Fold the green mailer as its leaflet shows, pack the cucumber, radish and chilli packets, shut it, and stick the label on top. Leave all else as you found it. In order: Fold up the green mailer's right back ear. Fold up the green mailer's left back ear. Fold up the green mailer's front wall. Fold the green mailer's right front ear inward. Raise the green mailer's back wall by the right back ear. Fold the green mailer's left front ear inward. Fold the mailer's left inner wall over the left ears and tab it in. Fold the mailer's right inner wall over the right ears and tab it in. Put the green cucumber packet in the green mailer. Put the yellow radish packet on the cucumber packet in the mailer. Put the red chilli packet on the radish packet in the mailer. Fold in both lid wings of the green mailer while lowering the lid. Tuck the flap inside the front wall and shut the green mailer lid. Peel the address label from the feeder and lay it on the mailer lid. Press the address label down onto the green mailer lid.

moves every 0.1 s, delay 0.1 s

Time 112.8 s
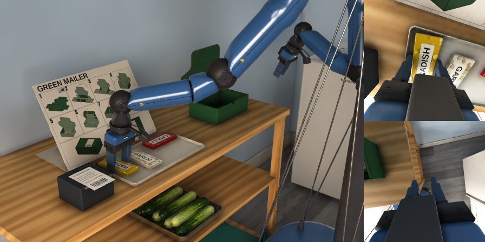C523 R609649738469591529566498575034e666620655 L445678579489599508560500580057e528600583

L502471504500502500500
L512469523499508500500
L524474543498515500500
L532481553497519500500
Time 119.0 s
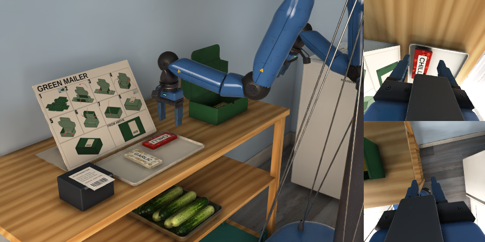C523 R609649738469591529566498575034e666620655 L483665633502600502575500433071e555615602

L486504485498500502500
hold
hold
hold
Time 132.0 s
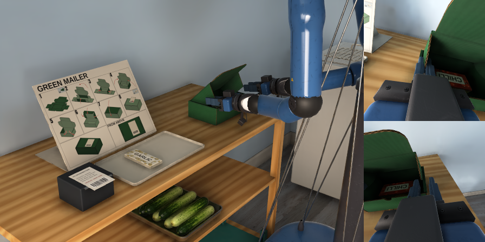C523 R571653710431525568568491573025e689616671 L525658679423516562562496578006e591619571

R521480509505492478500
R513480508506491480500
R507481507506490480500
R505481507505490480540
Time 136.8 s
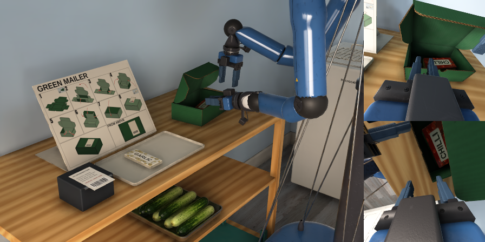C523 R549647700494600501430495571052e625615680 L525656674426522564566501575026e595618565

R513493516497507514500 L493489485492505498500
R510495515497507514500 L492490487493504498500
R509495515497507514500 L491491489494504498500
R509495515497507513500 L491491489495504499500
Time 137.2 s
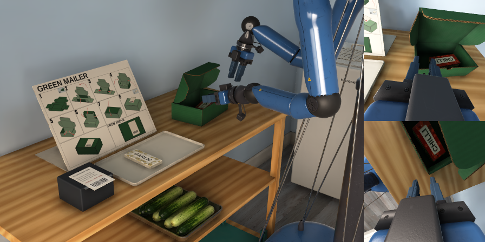C523 R555644707472596499441484579030e639619679 L522651667432533566571506570028e603615562

R508495515497508513500 L491491489494504499500
R505495517496509517500 L487491492492504497500
R502494521495511521500 L483490496490506497500
R498493523494512523500 L481490498489508497500
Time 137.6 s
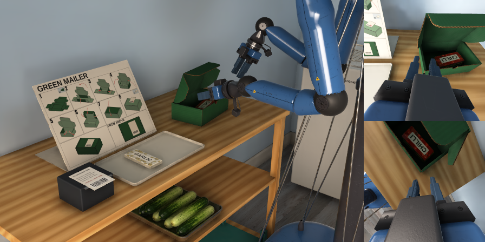C523 R558642715447585499458476587030e652621674 L516646663438543566576511564028e608616568

R484496524494514526500 L482493503491507497500
R473499524494514526500 L484497508493505497500
R473504516496510517500 L490499506
R479508507499504507500 L497500502498501500500
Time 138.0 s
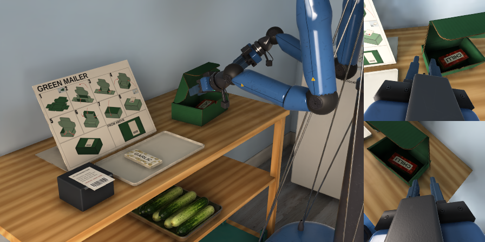C523 R552640725422563504483473595030e656621671 L510644664446552566582515556028e603619575

R489506501500501502500
hold
hold
R500500500
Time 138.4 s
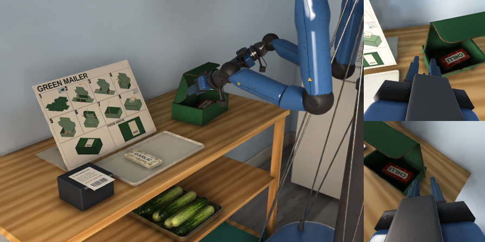C523 R547643727419558507489474596030e655621672 L509644665446554565582516554028e602619576

R498501500500500500496 L499500501500500500497
R493503501 L496503505500500499497
R488505501500499499500 L492506509
R481509501 L487509515499500499500
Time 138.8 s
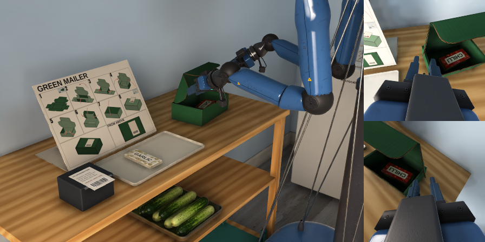C523 R546643727419558507489474596026e654621673 L508644665447554565582516555028e601619577

R477512502499499498500 L484510518498501499500
R480510502499499498500 L486509516
R485507501500499499474 L490507512499501499475
R492504500 L495503507
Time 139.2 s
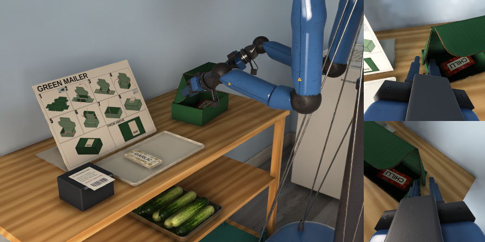C523 R537647728420560505487475596026e648621677 L502648672448556565583516554025e594621583

R497502500500500500500 L498501502
hold
hold
hold
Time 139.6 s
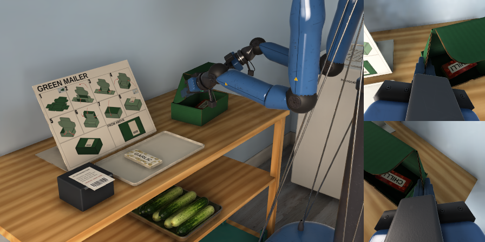C523 R535649728420560505487475596006e646620679 L501649674448556565583516553006e592621585

hold
hold
L500501501
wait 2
R498501497496509499500 L500500502500494497500
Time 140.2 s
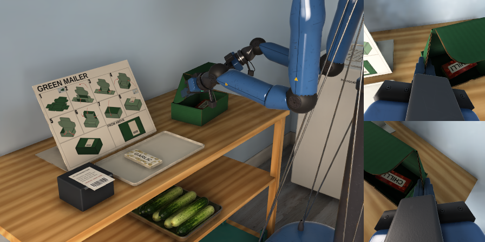C523 R535649728420560505487475596006e646620679 L501649674448556565583516553006e592621584

R498501493492519500500 L501499504501488494500
R497500491490525501500 L502499506502486493500
R496500490490528502500 L503499506502485493500
R495501489490529503500 L503500506503483494500
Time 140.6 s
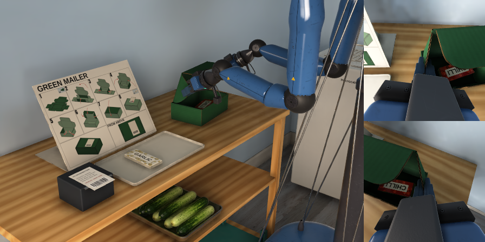C523 R534649725424561521516486598006e648621676 L502649676442559556573508567006e590621585

R495501489491529504500 L504500507505481496500
R495502490493526506500 L504501506505483498500
R496502491496521507500 L504501505506486500500
R499504493499514508500 L504503502507491503500
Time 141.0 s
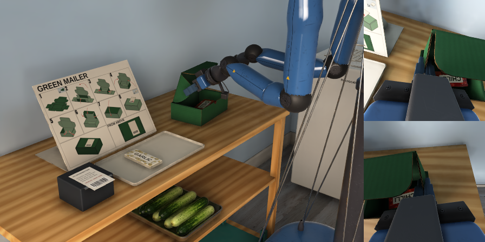C523 R532649721433559545555499583006e648621673 L503649678432559543553500584006e588621587

R503507495504507511500 L505506498508496508500
R506509496508501513500 L506509495508500513500
R508510497510499514500 L506510495508501514500
R507510497510499514500 L505510495509501514500
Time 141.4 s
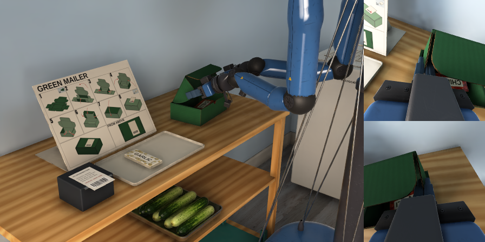C523 R533652719428543555562504578006e653621672 L505652677422543546549497587006e590621582

R505510498509499512500 L504510497507501513500
R503509499508499510500 L503509498506502511500
R503508500507499509500 L502508498505501511500
R502507499506499507500 L502506498504501508500
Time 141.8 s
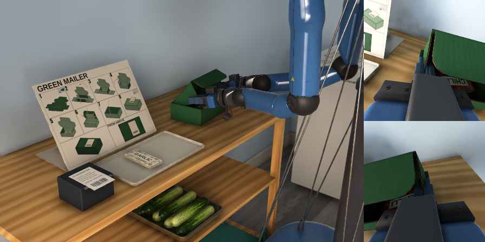C523 R535657718420520557559503581006e657621671 L507657676417519552552497585006e592621579

R501503499503499503500 L501502499502501504500
hold
L500499500
hold
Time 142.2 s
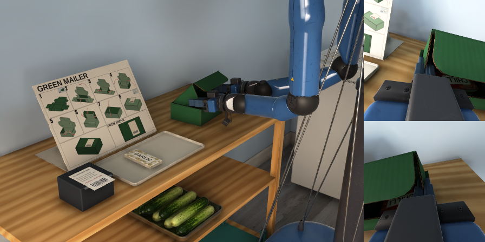C523 R535658717419516557558503581006e657621671 L507658676417516553553497585006e592621579

R500500500500500500516
R501500500
R501500499
R502500499
R503499497
R506498496
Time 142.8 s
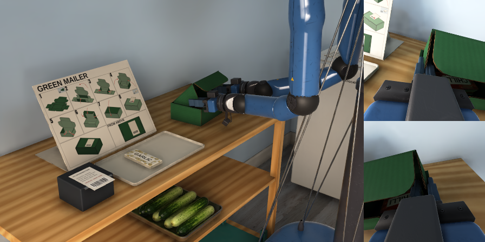C523 R536658717419516557558503581022e657621671 L507658676417516553553497585006e592621579

R517494493501499497500
R536489490503498491500
R543486492505496487500
R532487501505495486500
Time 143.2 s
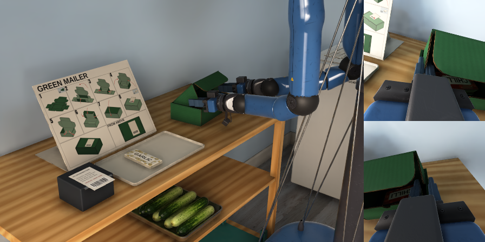C523 R544656714420520556557498582022e667621669 L507658676417516553553497585006e592621579

R519489508505495487500
R514490510506495486500
R514491510506495486500
R515490510505495486500
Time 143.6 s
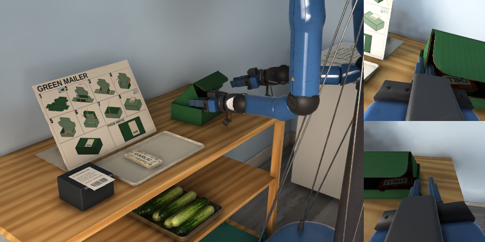C523 R555650716421533552548480585022e678619665 L507658676417516553553497585006e592621579

R511487508506493484500
R504484505508489481500
R501482504509487480500
R498479503509485478540
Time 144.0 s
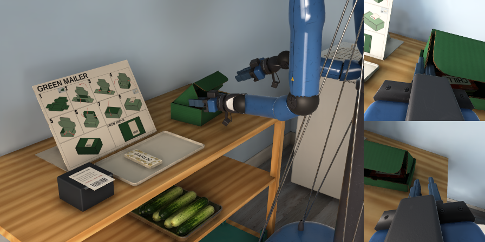C523 R560644719426549546527460587022e677619663 L507658676417516553553497585006e592621579

R494473501511480472540
R488468498513476468540
R484469495513474467540
R478475488511474467540
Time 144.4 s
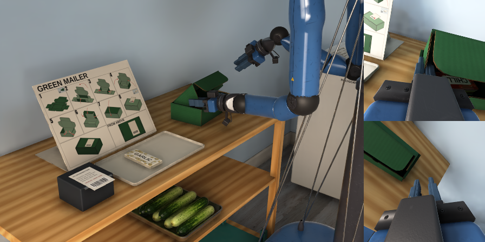C523 R558633719437569536486444582023e663621668 L507658676417516553553497585006e592621579

R468486474507475470532
R460497462502478474500
R458504455500482478500
R463508457499487484500
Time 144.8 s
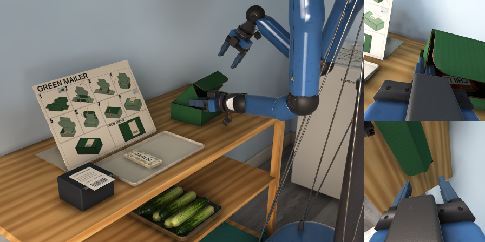C523 R544627709461589524435455561069e632618677 L507658676417516553553497585006e592621579

R473509465499493493500
R484507476
R493504489
R499501498
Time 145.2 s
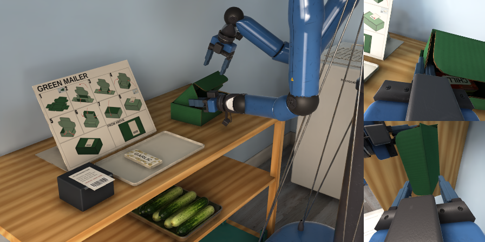C523 R531630693472594520422466552069e618613675 L507658676417516553553497585006e592621579

hold
hold
hold
hold
hold
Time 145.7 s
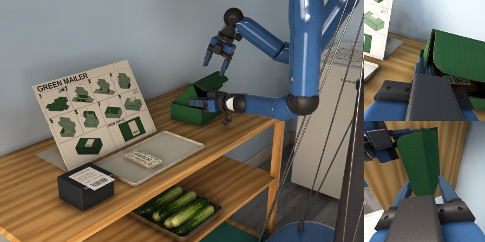C523 R531630693471594519422465552069e618613675 L507658676417516553553497585006e592621579

R500499501500500499500
hold
R500500501500500500500
hold
hold
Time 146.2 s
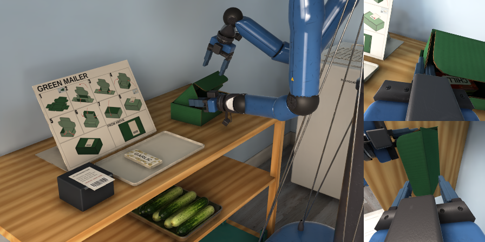C523 R531630693472594519422466552069e618613675 L507658676417516553553497585006e592621579

R498510501
R495522502
R495523502499500498500
R496518502497500496500
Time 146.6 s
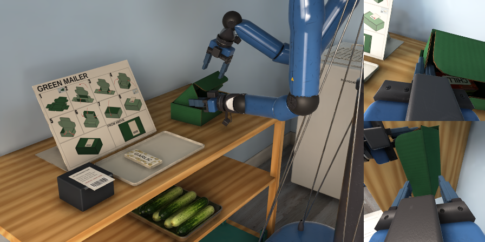C523 R530635694472594519422466552069e619613675 L507658676417516553553497585006e592621579

R496515502496500494500
R496515503495500493500
R495514504495500493500
R493513505495500493500
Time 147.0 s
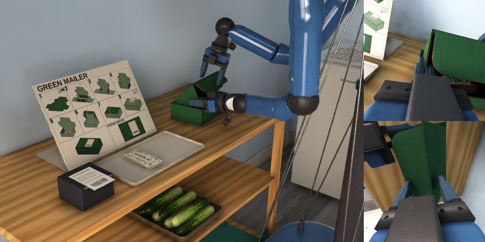C523 R528643695480597514419476554069e615611677 L507658676417516553553497585006e592621579

R492511505495500493500
R492510505496500494500
R493508505496500494500
R495506504496500493500
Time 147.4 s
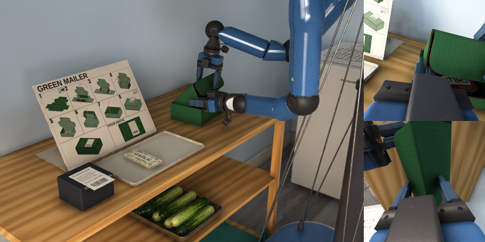C523 R525648697491599506418489555070e607606680 L507658676417516553553497585006e592621579

R497504503497500495500
R499503501
R500502500500500500497
R501502500500500500496
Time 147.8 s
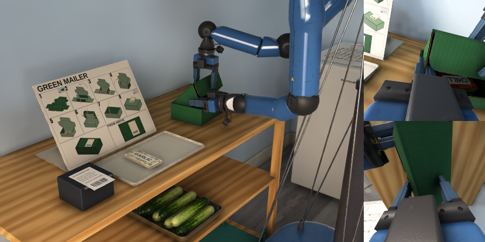C523 R523649698498600502417497556070e602602682 L507658676417516553553497585006e592621579

R501502500500500500509
hold
hold
hold
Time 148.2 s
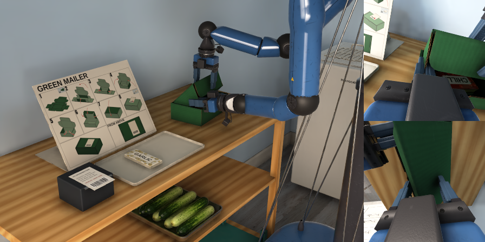C523 R523649698497600502417496556069e602603682 L507658676417516553553498585006e592621579

hold
R500500500500500500500
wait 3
R500500500500500500503 L501500500500500500510
L502499499
L503499498
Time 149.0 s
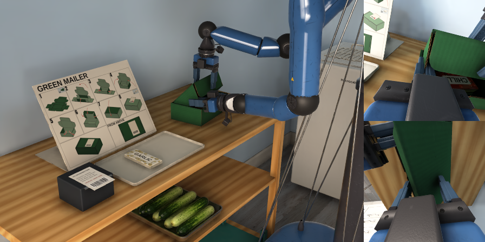C523 R523649698497600502417497556069e602603682 L508658676417516553553497585006e592621579

L507498496
L523496486
L538493474499500500500
L535493463489501498500
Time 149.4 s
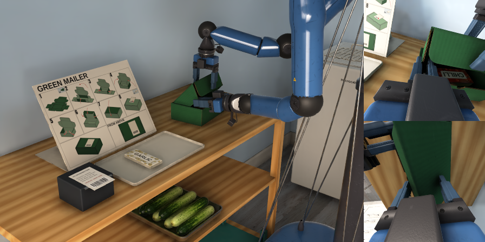C523 R523650698497600502417497556073e602603682 L517656669417516553553498585016e594619569

L523495458479502496500
R500503500501500501500 L509493465477504496500
R499506501501500502500 L498491476479505497500
R499508501501500502500 L493489481481505497500
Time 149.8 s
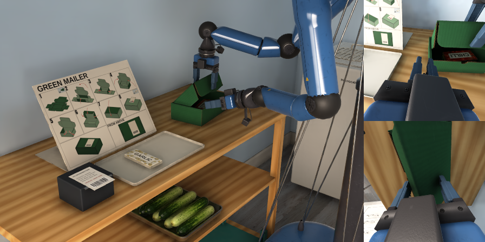C523 R523650698496600503417495556073e603603682 L523653655420535549557518580016e600614556

R499509501501500502500 L493489482481506497500
R500509501501500502500 L491491485482507496500
R501508500502501502500 L485494490486507495500
R501507499502501503500 L481495495489508494500
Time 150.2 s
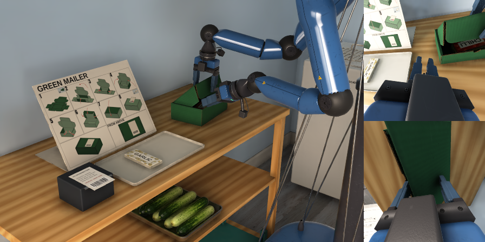C523 R523652699493600505417491555073e605604681 L519649648427552545566535567016e609612557

R501507499502500503500 L481494497489509494500
R501507500502500503500 L482494497489509494500
R501509499502500504500 L480497497491510492500
R502511499503500504500 L477500498493510490500
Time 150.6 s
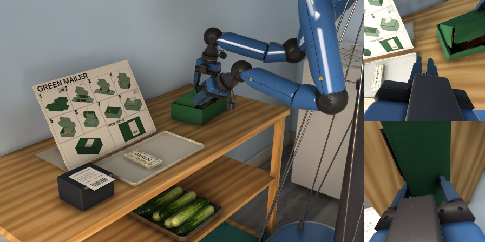C523 R523654698487599509418484555073e608607679 L511647646438565544577538552016e610616569

R503511498502500503500 L483501499496507493500
R504510498500500501517 L493501500498503497500
R507508496498500497500
R511506493495500492500 L500500500500500500500
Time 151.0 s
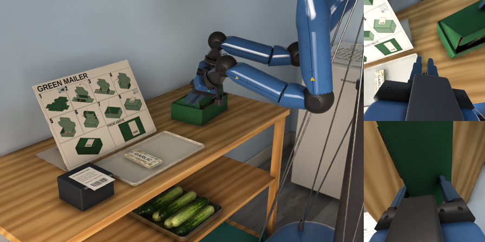C523 R524657698482598512419479555074e613610678 L505647646448572545584533543016e603619579

R510506493494500491500
R506506496495500493500
R503508498496500494500
R503509499496500494500 L499500501
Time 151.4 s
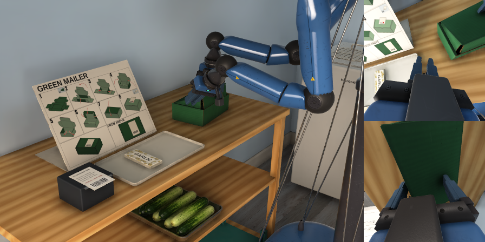C523 R527659696492599506418490556090e611608679 L505647646448572546584533543016e603619579

R502509499496500495500
R501509500497500496500
R501509500498500497500
R500509500
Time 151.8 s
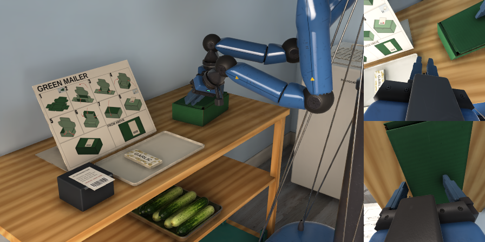C523 R528662695498600502417497556090e608607680 L505647646448572546584533543016e603619579

R500507500
R500504500499500499500
hold
hold
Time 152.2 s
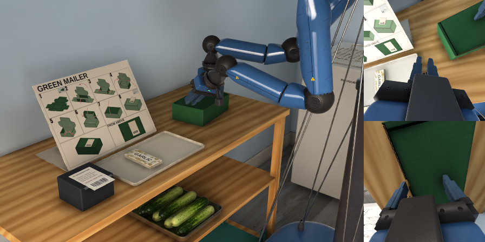C523 R528663695498600501417498556090e607606680 L505647646448572546584533543016e603619579

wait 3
L499500501
hold
hold
R501496500 L495502495495497502500
R502486499 L489504488489492505500
R501472498501500501500 L482501480483487510500
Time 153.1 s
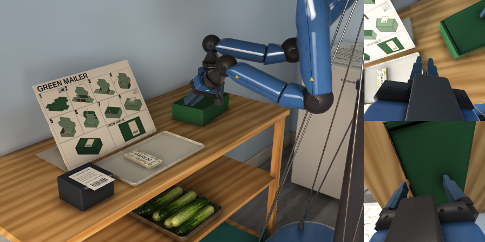C523 R528661695498600501417498556090e607606680 L503647644445573540582538544016e603619579

R503464497502500504500 L476495473481484515500
R506462494504499509500 L470487470482484520500
R508464492505499512500 L466481469484485524500
R508471493504500509500 L462479468486488526500
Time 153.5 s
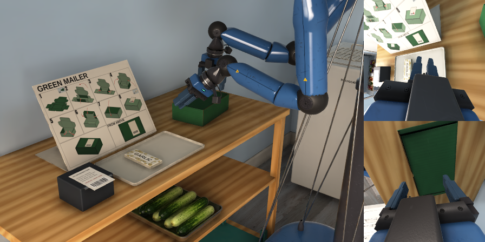C523 R530646693489599505417487555090e611609678 L491644633422562506557567547016e599620579

R506480496503500505500 L460482467488492525514
R502490498 L459491465489497522500
L459500462490501518500
R500500500 L464508458492503513500
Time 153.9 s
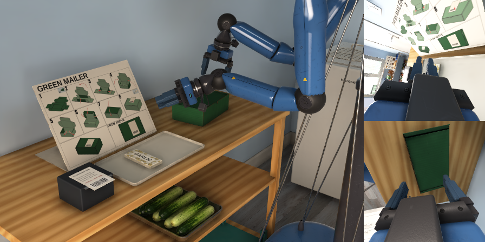C523 R532639692482598509419480554090e616611676 L474639618405531490526589537022e598620582

L470512455494504509500
L476512452496504508500
L480510449498504508500
L484507447498504507500
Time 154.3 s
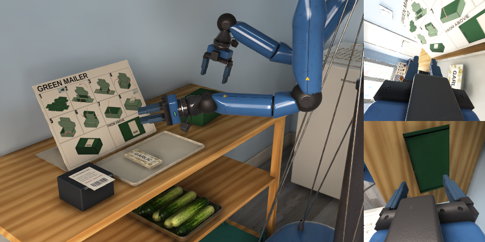C523 R532639692482598509419480554090e616611676 L461643598401516494514595528030e597621587

L488503446498504508500
L492496445499504510500
L496491445498504511500
L499486446497504511500
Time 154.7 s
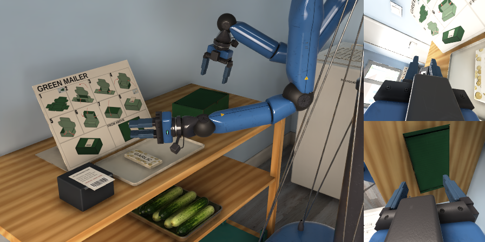C523 R532639692482598509419480554090e616611676 L456644575400503501503597526030e591621590

L501483447496505511500
L502480449494508509500
L502478451492510505500
L500480453490514498500
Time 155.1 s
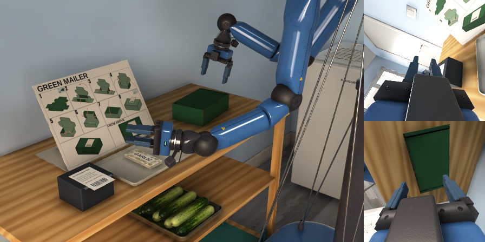C523 R532639692482598509419480554090e616611676 L456636551401489512491598518030e581621586

L497484454487517491500
L493489454486515482500
L490494457486510476500
L491497466489505478500
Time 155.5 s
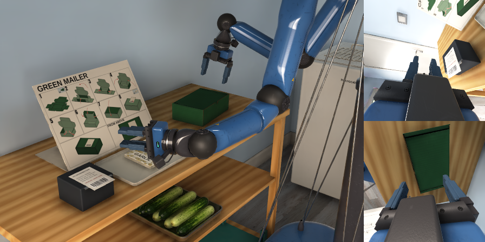C523 R532639692482598509419480554090e616611676 L454630531407511534511599499030e566617570

L493498476492502483500
L496499488495501491500
hold
hold
